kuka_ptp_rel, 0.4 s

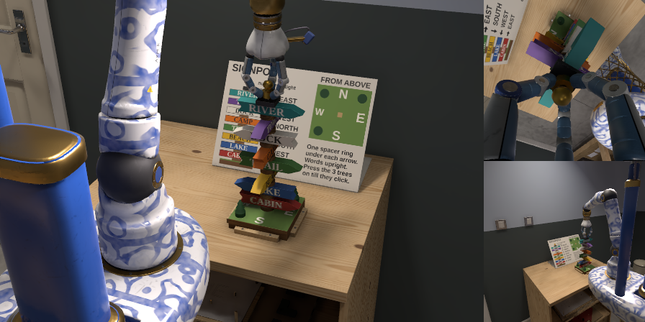R joints -6 14 -23 98 6 68 159, 478 -102 1106, 3 0 -100, -100 -2 -3, 21, tips 0 -20 146, 15 8 145, -16 9 145. Torso joints 559. Base. Camera -704 -517 1666, 80 32 -51, 37 -93 -2

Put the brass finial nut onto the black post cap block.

PTP_REL {A1 -0.10, A2 -0.14, A3 -0.05, A4 0.16, A5 0.04, A6 -0.10, A7 0.83}
GRIP(23.0)
SET_thumb({thumb_x 0.0, thumb_y -15.9, thumb_z 6.9})
SET_index({index_x 7.1, index_y 9.1, index_z 4.1})
SET_middle({middle_x -7.1, middle_y 11.1, middle_z 4.3})
